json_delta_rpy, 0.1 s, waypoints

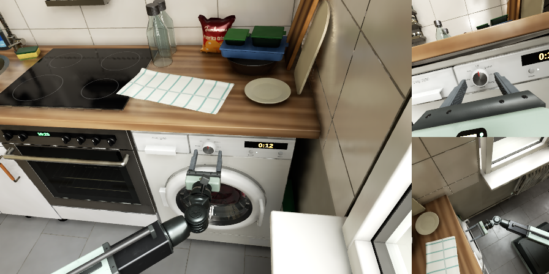R 713 -493 783, 100 1 1, 1 -100 0, 76. Camera 40 -630 1510, 72 15 -68, 14 -99 -7

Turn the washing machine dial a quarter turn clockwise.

{"arm": {"position": {"x": 25.7, "y": 1.1, "z": -0.1}, "rotation": {"roll": 0.0, "pitch": 0.2, "yaw": 0.1}}}
